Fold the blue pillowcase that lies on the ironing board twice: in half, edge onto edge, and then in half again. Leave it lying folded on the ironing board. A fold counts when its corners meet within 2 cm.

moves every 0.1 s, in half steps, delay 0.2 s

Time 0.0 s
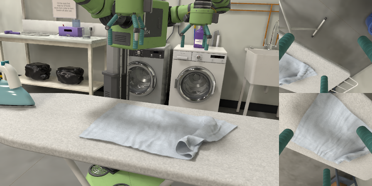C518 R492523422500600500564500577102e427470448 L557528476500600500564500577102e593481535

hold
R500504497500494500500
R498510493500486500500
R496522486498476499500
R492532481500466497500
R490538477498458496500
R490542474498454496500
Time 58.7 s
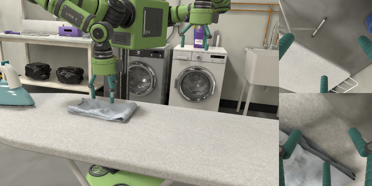C518 R472573445506600505549493587081e410482461 L557528476500600500564500577102e593481535

R506510502500494500506
R509512505501490498500
R512514504501490498511
R512512504503490500500
R509512505502490501506
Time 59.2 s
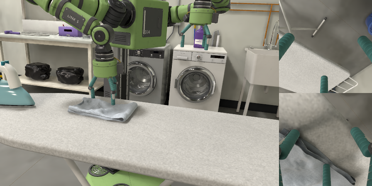C518 R473574446505600505546494589092e411483459 L557528476500600500564500577102e593481535

R509510505501492498500
R504504501
R504490501
R503474500e487498516
R496454499503500500500
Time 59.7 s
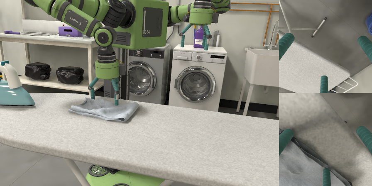C518 R474575447504600504542494591101e412484458 L557528476500600500564500577102e593481535

R483438496503504500500
R461432492502510501500
R442432487503514503500
R423442481505518504500
R414452477505520504500
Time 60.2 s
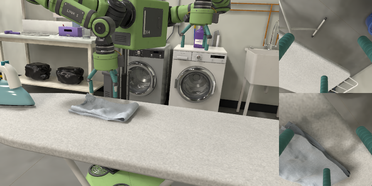C518 R470565446504600506544493589101e407479467 L557528476500600500564500577102e592481535

R419466479505520504500
R433476485503516505500
R456486491502510504500
R479494494502506501500
hold
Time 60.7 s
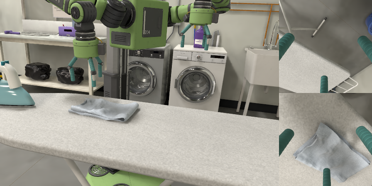C518 R455556442503600508556492583101e403473479 L557528476500600500564500577102e593481535

hold
hold
hold
R500480497499500502500 L481506498496506505500
R499460492e497500510 L460512496491514508500
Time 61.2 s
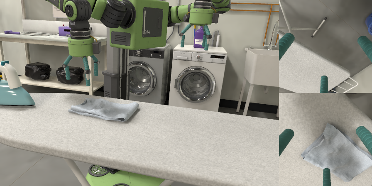C518 R453556441503600509557491582101e403473480 L557528476500600500564500577102e593481535

R497436475497500500500 L431522493486522512500
R495424455496500502500 L411528493480528515500
R494422434494500501500 L399532491477532515500
R494430418493500502500 L396532489475534516500
R494442405493500502500 L399532486473536514500
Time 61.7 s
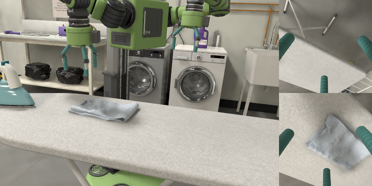C518 R452543435502600506557494582101e403473480 L543532474491599490574513566102e592486533

R492452401492500504500 L399534486472536516500
R492462411493500502500 L400534487473534514500
R494472428493500502500 L402536485472534513500
R497484456 L403534484470532512500e482536481
L403536484468532511500e479536478
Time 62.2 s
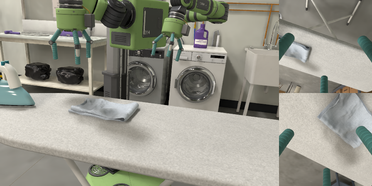C518 R451533416500600502557498582101e407474470 L522540471477594475586531541102e589494529

R499498494e500504497 L406536483467532509500e475536480
L407536482467532509500
L408536480465530508500
L409536479465530508500
L409536479464528507500
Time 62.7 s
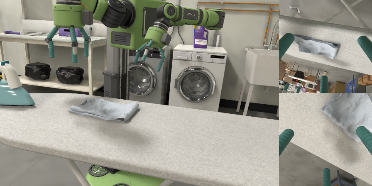C518 R451532414500600500557500582101e408474469 L502547467464585461589543511102e584502524

R500500500 L412536478463528504500
L414538477462526503500
L416538474462524503500
L416540474460524502500
L420538475460522502500
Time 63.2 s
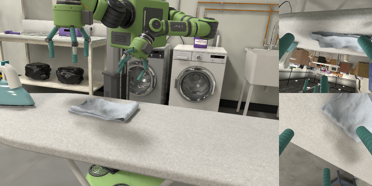C518 R451532414500600500557500582101e408474469 L484555463452571449587545482102e575513520

L432534476466520501500
L447526480472514500500e461538494
L469518488482508501500e477522497
Le488510498
L497504497
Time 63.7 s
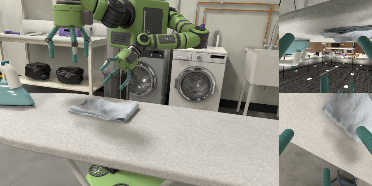C518 R451532414500600500557500582101e408474469 L470561458444558441583539460102e566522518

hold
hold
L500502497495500503500
L500504497490500510500
L501506498482500516500
L500508500478500521500
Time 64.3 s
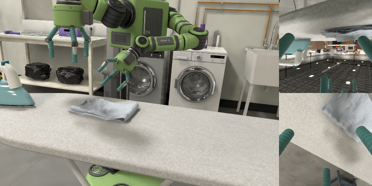C518 R451532414500600500557500582101e408474469 L469562458444556439583539459102e566524519

L500508500479500519500
L500508500482500516500
L498504499488500511500
hold
L500500500
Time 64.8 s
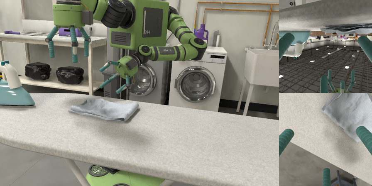C518 R451532414500600500557500582101e408474469 L469563457437540433577543453102e568538527

hold
hold
hold
L505480504
L509458508501500498500
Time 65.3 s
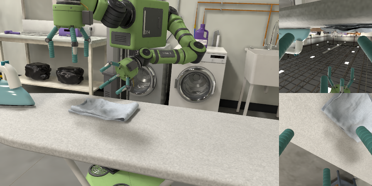C518 R451532414500600500557500582101e408474469 L469563458437537432576544453102e568539528

L519430515503500497500
L528414523504500495500e541426481
L540406530508500493500
L549406534510500490500
L558410539513500487500
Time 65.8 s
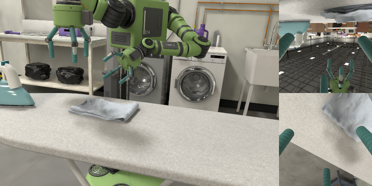C518 R451532414500600500558500582101e408474469 L474550461438540433578543454102e574528525

L563418540514500486500
L558432536513500487500
L547448530512500489500
L531468519e522440510
Le515466507
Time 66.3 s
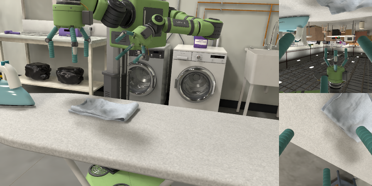C518 R451532414500600500557500582101e408474469 L486534468442551437581540458102e585508526

hold
L500498500
hold
hold
hold
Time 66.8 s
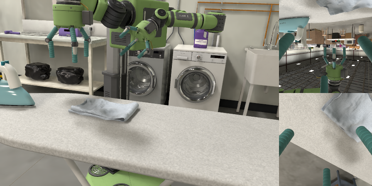C518 R451532414500600500557500582101e408475469 L487532470443553438582540458102e587503527

hold
hold
hold
hold
hold
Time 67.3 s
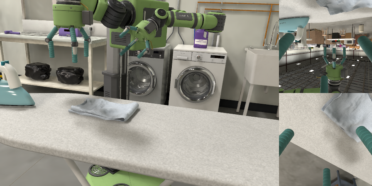C518 R451532414500600500557500582101e408475469 L487532470443553438582540458102e587503527

hold
hold
hold
hold
hold
